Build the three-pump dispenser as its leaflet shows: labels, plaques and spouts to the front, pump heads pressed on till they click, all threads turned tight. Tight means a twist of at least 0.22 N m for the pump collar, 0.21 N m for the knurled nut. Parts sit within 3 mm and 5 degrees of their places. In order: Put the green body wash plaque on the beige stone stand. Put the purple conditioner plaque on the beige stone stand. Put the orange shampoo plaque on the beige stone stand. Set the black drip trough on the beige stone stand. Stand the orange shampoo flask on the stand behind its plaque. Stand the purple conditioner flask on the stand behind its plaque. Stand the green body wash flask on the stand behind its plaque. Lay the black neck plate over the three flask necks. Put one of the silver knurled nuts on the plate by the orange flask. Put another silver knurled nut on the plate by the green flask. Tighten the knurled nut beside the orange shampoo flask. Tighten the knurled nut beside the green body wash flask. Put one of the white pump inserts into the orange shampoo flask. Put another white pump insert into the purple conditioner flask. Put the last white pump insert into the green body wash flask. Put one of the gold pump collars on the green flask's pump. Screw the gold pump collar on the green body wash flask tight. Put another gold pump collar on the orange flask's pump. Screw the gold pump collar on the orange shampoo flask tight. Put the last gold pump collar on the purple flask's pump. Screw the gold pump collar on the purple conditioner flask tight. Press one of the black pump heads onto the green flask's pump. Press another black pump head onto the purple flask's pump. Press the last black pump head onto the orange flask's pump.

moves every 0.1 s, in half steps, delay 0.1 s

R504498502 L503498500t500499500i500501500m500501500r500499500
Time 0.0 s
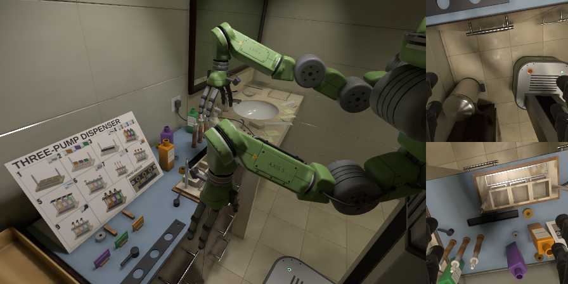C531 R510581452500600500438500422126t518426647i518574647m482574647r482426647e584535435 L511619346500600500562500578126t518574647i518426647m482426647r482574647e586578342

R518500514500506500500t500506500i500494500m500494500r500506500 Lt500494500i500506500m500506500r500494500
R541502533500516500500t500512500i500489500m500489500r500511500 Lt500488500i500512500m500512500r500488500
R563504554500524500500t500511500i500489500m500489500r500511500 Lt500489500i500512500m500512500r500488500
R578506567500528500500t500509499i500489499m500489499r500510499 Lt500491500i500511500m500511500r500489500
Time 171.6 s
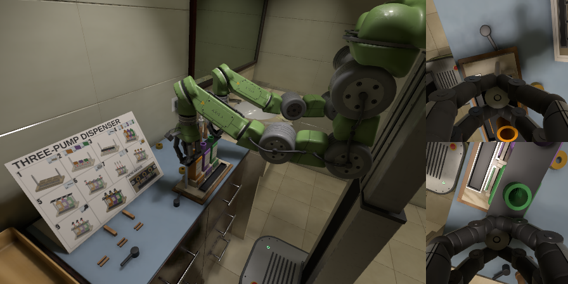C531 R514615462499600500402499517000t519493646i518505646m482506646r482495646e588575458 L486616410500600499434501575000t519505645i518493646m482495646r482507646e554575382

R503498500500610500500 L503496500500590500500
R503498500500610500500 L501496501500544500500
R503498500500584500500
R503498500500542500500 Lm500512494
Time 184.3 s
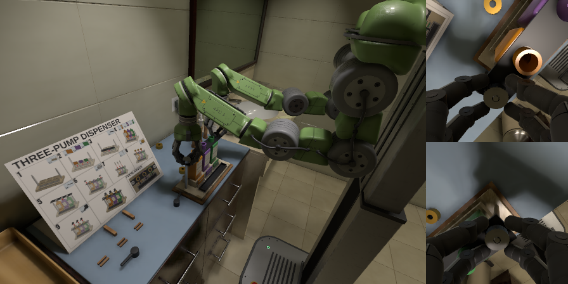C531 R513615463501600501591499540016t518484647i518516646m482516647r482484646e588571458 L486616410500600500598500522017t518516647i518483646m482484646r482516647e555572381

L501498499i500501500
R504500499500500500500
hold
Rt500505500i500496500m500495500r500505500 Lt500495500i500504500m500505500r500495500
R503502497500502500500 L501496499499502501500
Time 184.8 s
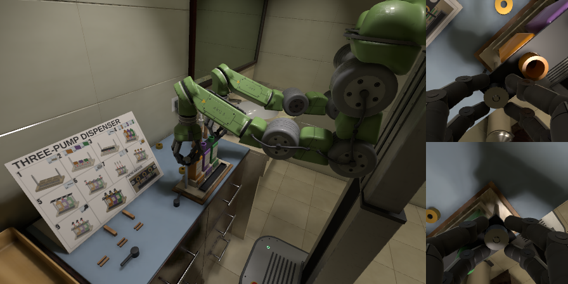C531 R514615463500600501591499540016t518484647i518516646m482516647r482484646e589571458 L486616410500600500595500532016t518516647i518484646m482484646r482516647e555571381

R504502496499504501500t500505500i500496500m500495500r500505500 L501496499499504501500t500494500i500504500m500505500r500495500
R503500497500506500500t500505500i500496500m500495500r500505500 L503496500500506500500t500494500i500504500m500505500r500494500
Rt500505500i500496500m500495500r500504500 Lt500495500i500504500m500505500r500495500
R503500500500504500500t500500499i500498500m500495500r500504500 L501498499501504501500t500495500i500504500m500505500r500494500
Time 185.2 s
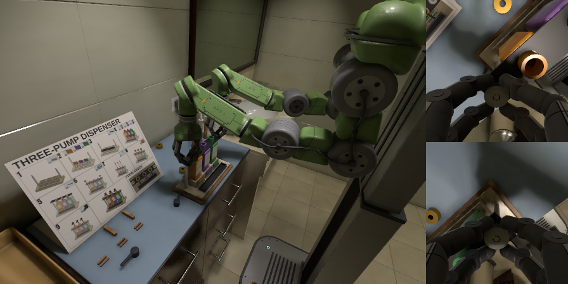C531 R514616462500600501593500538006t518490647i518512647m482510647r482491646e589571457 L486615410500600499596500529003t518508647i518489646m482490647r482510647e555571381

R504500499500506500500t500499500i500501500m500495500r500505500 L501498499501504501500i500504501m500505500r500495500
R504498499500506500500t500504498i500495498m500495498r500504498 L504498499500504500500i500505500
R501498499500528500500t500509497i500490496m500491495r500508496 L503500500500528500500t500497498i500502499m500504498r500496498
R501498499500568500500t500510496i500489495m500490494r500509494 L503500500500570500500t500494497i500507496m500508496r500491496
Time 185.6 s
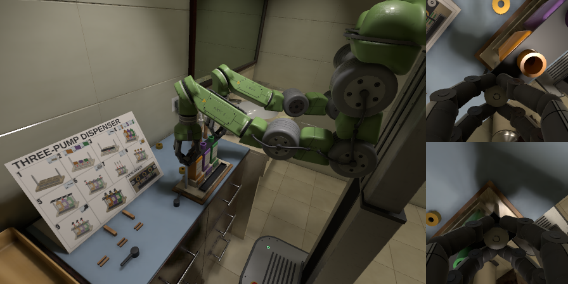C531 R514616462500600500595499532004t519491647i518510646m482506647r482493646e589571457 L486615410500600500597500524000t519506647i518492648m482493648r482507648e555571381

R503498500501598501500i500489495m500490494r500510495 L503498500500598500500t500492496i500510495m500511495r500488494
R504498499501608501500t500508496i500490496m500489494r500511495 L503498500500606500500t500491497i500512495m500512495r500486494
R504498499500608500500i500492496e493510501 L503498500500608500500t500490496i500513494m500513494r500485493e496508501
R503498500500608500500i500492497e494498503 L503498500500608500500i500514493m500514493r500484492e496502501
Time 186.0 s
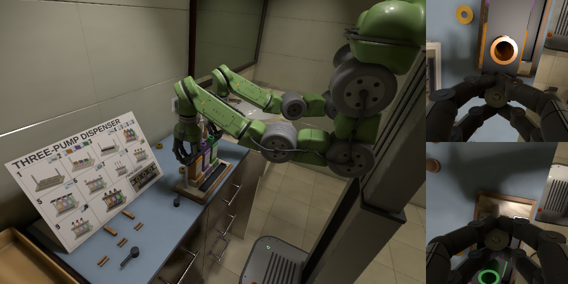C531 R514616462500600501596500472000t519493646i518506645m482506646r482494645e588575457 L486616410500600500593500464000t519504646i518492647m482495647r482507647e555574381

R503498500500610500500i500491496e496496501 L503498500500608500500e497500500
R503496500500610500500 L503498500500608500500e500496500
R503496500500608500500e497498500 L503498500500606500500
R504498499500608500500e499494501 L503498500500608500500i500514494e496502501
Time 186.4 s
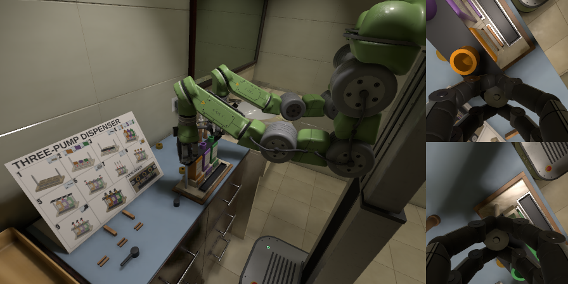C531 R514616462501600500536500407000t519494646i518506645m482506646r482494645e587576458 L486616410500600500529500404000t519503647i518492646m482495646r482506647e554574381

R504498499500608500500e499496501 L503498500501608501500e499498501
R504498499500610500500 L503498500501608501500
R504498499500610500500e496500501 L504498499500608500500e497498503
R504498499500608500500e497496503 L503498500500608500500
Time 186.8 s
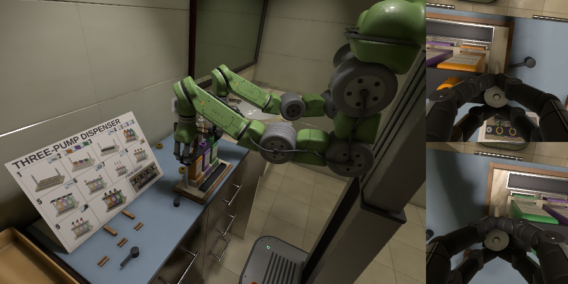C531 R514616462501600500457500410000t519494646i518506645m482506646r482494645e587576458 L486616410500600501450501413000t519503646i518492647m482495646r482506647e554575381

R504498499500608500500e499498501 L503498500500606500500e497498503
R504498499500608500500e499504501 L504496499500606503500e499496501
R504498499500584500500 L504498499500608503500i500513495m500512495r500486494e499496501
R504496499500542500500e497500503 L504498499500608500500t499493497i500511495m500510496r500488495
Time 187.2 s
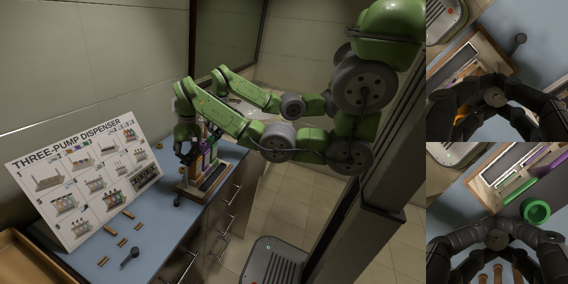C531 R513616462501600500409500459000t519494646i518505645m482507646r482495645e587576458 L486616410501600500406501465000t519503646i518492647m482495646r482506647e554574381

L504498499500584500500t499494497
L504498499500542500500i500512495m500510495r500487494
hold
Lt499493496i500514494m500511494r500485493
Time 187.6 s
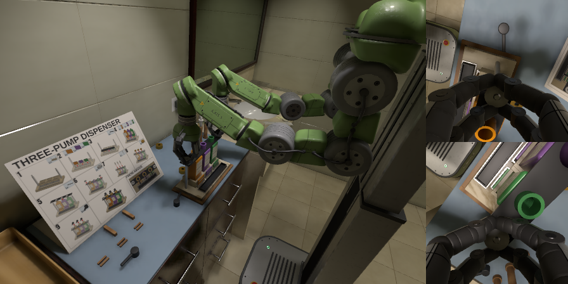C531 R514616462501600500403500477000t519494646i518505644m482508646r482496645e587576458 L486616410501600500403501523000t519502646i518491647m482496646r482507648e554576381

Lt499492496i500515493m500512494r500484492
Li500516493r500483492
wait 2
Le504486499
Le504486499
hold
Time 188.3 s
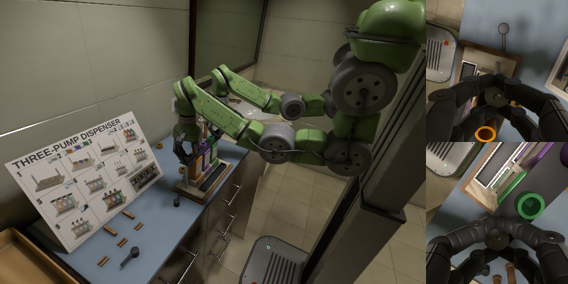C531 R513616462501600500403500477000t519494646i518505644m482508646r482496645e587576458 L486616410501600500403501523000t519502646i518491647m482496646r482507647e554575381

hold
R504498499500534500500e500496500 Le497502503
R504498499500568500500
R504498499500582500500
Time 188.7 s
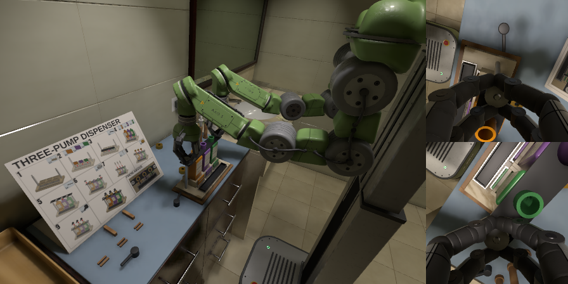C531 R513616462500600499401500486000t519494646i518505644m482508646r482497645e587575458 L486616410501600500403501523000t519502646i518491647m482496646r482507647e554574381

R504498499500578500500
R503498497500548500500m500486494
R504498496500518500500
hold
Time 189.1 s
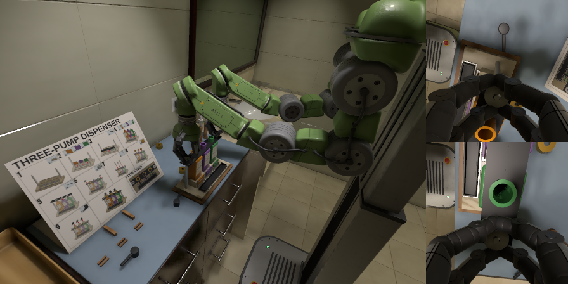C531 R513616462500600499407501536000t519496644i518504644m482508646r482496645e587578458 L486616410501600500403501523000t519502646i518491647m482496646r482507647e554574381

hold
R504496499500532500500
R504496499500566500500
R503496497501580501500t499504499i500495498m500491496r500505497
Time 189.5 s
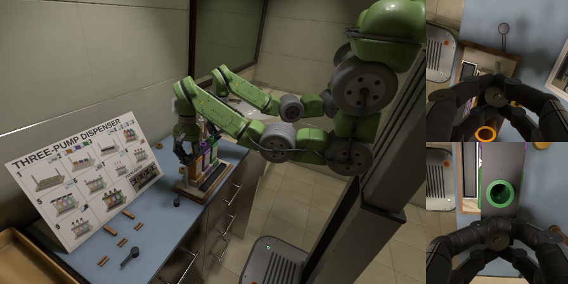C531 R514616462500600500411501546000t519497644i518504644m482505645r482498644e587578458 L486616410501600500403501523000t519502646i518491647m482496646r482507647e554574381

R503498497501576501500i500495498m500488495r500506497
R503498497500548500500t499508497i500494497m500486494
Rr500506497 L503498497
hold
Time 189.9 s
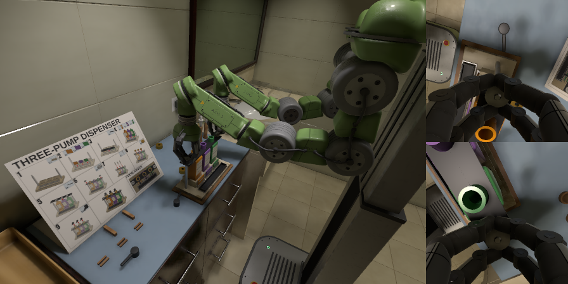C531 R514616462500600500444500583000t519493646i518503644m482509647r482500643e586581458 L486616410501600500403501523000t519502646i518491647m482496646r482507647e554574381

hold
Rt500508496i500495498m500486494r500504498 Lt499494496i500513494m500510494r500485493
Rt500502498i500502500m500494497r500496501 Lt499502499i500505497m500501498r500495496
Rt500494500i500510502m500503499r500488503 Lt499510500i500496499m500491500r500505499
Rt499492500i500513503m500507500r500485503 Lt499513501i500493500m500488501r500508499
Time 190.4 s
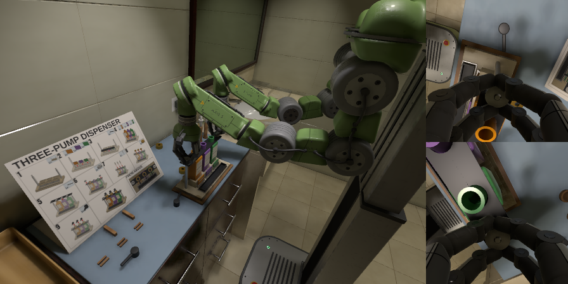C531 R514616462500600500444500583000t519491647i518503644m482510647r482499643e586581458 L486616410501600500403501523000t519504646i518491646m482496645r482508647e554575381

Ri500515503r500482504 Lt499512501m500488501r500508500
Rt500495501i500518505m500503500r500479505 Lt500508501i500495501m500491501r500506500
Ri500520505r500477506 Lt500502500m500497500r500503500
Ri500517504r500487503 L503498500i500499500r500501500
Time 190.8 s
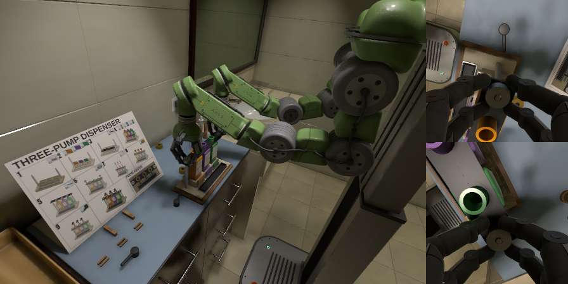C531 R514616462500600500444500583014t518484647i518514646m482516647r482485646e586581458 L486616410501600500403501523017t518517647i518485647m482483647r482516646e554574381

R503498503500476500500i500501500r500501500 L501498501500476500500t500499500m500501500
R503500503500430500500t500501500i500496499r500506499 L501498501500434500500t500499500
R504500502499396501500i500493499 L504498502500406500500
R504498499499384501500 L504498499500396500500
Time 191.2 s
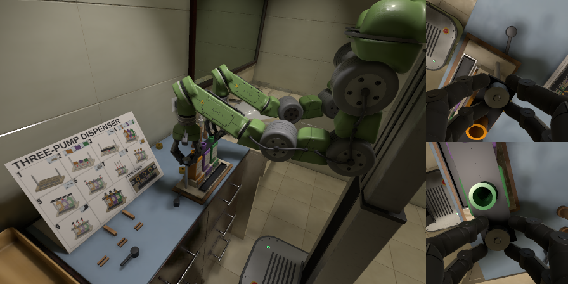C531 R514616462500600500420500559021t519484647i518521648m482516647r482481648e586580458 L486616410501600500400501491016t518516647i518484647m482483646r482517646e554573381

R503498500500410500500i500493498r500505498 L503498500499394501500e500496500
R503500497500456500500i500488497 L503498500499394501500e499506501
Ri500483496r500502500 L503498500500396500500e499504501
Ri500481494 L504498499500396500500e497502500
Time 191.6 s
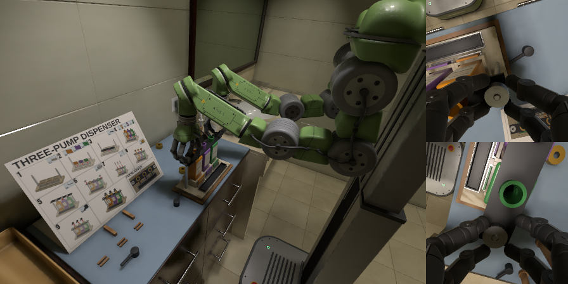C531 R513616463499600500401499512028t519484647i518528650m482516647r482484646e587578458 L486616410500600500429500430016t518516647i518484647m482484646r482517646e555571381

Ri500479493 L504498499500394500500e499500501
Ri500477493 L504498499500394500500e499500501
Ri500475492 L504496499501394501500e499500501
Ri500473491 L504498499500394500500e499504501
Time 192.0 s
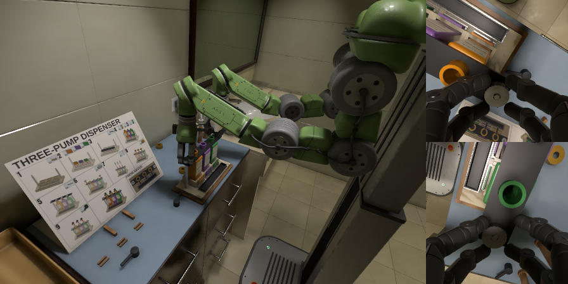C531 R513616463499600500401499512027t519484647i518528649m482516647r482484647e587578458 L486616410500600500510500400015t518516647i518486646m482484646r482517646e555571381

Ri500471490 L504498499500394500500e494504503
Rt500500499i500469488 L504498499500394500500
Ri500468487 L504498499500418500500e499494501
Ri500467486 L504496499500460500500
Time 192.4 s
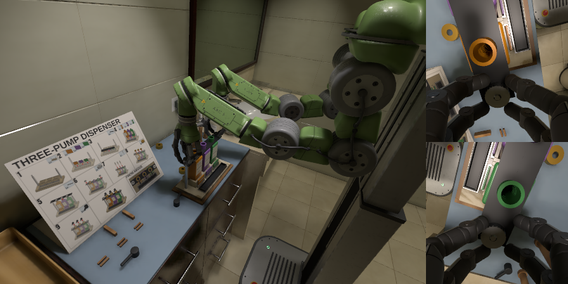C531 R513616463499600500401499512027t519483647i518526649m482516647r482484647e587578458 L486616410500600500577500436016t518516647i518484646m482484646r482517646e556571381

Ri500466485
Ri500465484
Ri500464483
Rt499503499i500462482
Ri500461481 L506496497
Ri500460480 L509496498
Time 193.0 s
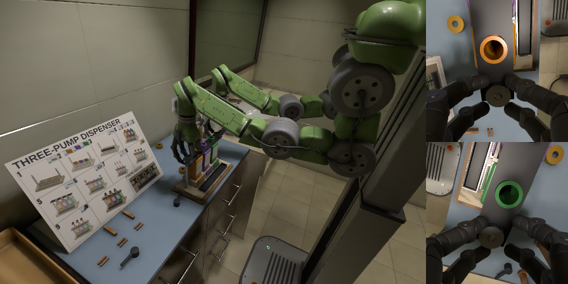C531 R513616463499600500401499513026t519482647i518525649m482516647r482484647e587578458 L485616410500600500583500444016t518516647i518484646m482484646r482517646e556571381

Rt500504499i500459479
Ri500459479
Rt500505499i500458478
Ri500458478
Rt500502499i500461479m500504500r500496500 Lt500503500i500497500m500497500r500503500
